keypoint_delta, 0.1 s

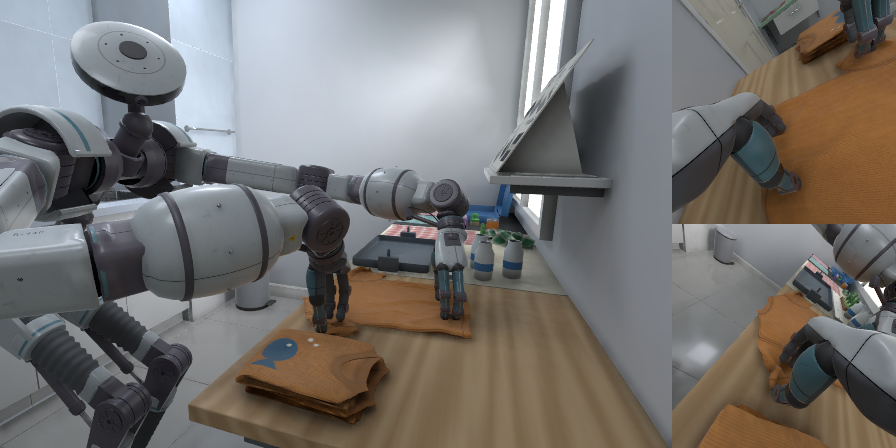R -12 325 702, 1 100 0, 32 -1 95, 45, tips 22 25 153, 30 91 155, 6 91 154. L 251 337 814, 0 100 -1, 8 1 100, 85, tips 21 -4 153, 30 -109 154, 6 -110 154. Base. Camera 358, 0 19 98, 100 -1 0

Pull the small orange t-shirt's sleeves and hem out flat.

R497501493500500504497500495t500499500i500500500m500500500 L500502500500499496501499505t500499500i500500500m500500500 B500500500
